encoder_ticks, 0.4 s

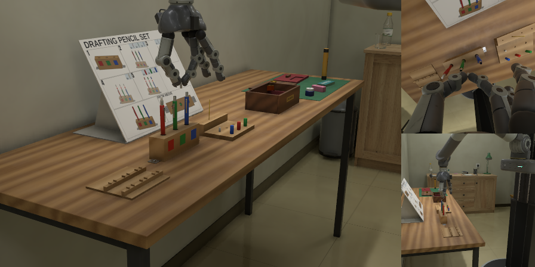R joints 1 64 -51 104 -96 -57 -111, 470 -341 191, 0 -1 -100, -78 -63 0, 1, tips 0 -14 176, 30 101 173, 0 10 178, -30 101 174. Torso joints 961. Base. Camera 361 893 417, 5 -96 -29, -100 -5 1
2054,2780,1463,3232,951,1395,783,1,0,-14,176,30,101,173,0,10,178,-30,101,174,961,0,0,2048

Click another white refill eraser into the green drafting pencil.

2033,2785,1473,3233,953,1407,795,1,0,-9,174,30,101,173,0,4,175,-30,100,174,961,0,0,2048
